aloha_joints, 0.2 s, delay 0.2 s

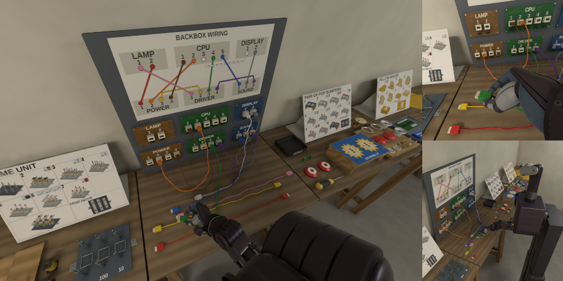R joints -29 7 3 122 14 -36 52, 369 -154 1003, 46 56 -69, 79 -62 2, 7, tips 14 24 105, 14 51 106, 6 38 53, -8 36 47, -18 35 43. Torso joints 901. Base. Head -40 43. Camera 113 -55 1628, 56 -47 -68, -64 -77 0
[-0.508, 0.120, 0.053, 2.127, 0.237, -0.624, 0.910, 0.09, 0.014, 0.024, 0.105, 0.014, 0.051, 0.106, 0.006, 0.038, 0.053, -0.008, 0.036, 0.047, -0.018, 0.035, 0.043, 0.901, 0.000, 0.000, 0.000, -0.697, 0.752]

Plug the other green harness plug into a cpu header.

[-0.381, 0.183, 0.126, 2.172, -0.035, -0.839, 1.327, 0.00, 0.017, 0.048, 0.096, 0.017, 0.028, 0.095, 0.006, 0.037, 0.053, -0.009, 0.036, 0.047, -0.018, 0.035, 0.043, 0.901, 0.000, 0.000, 0.000, -0.696, 0.752]
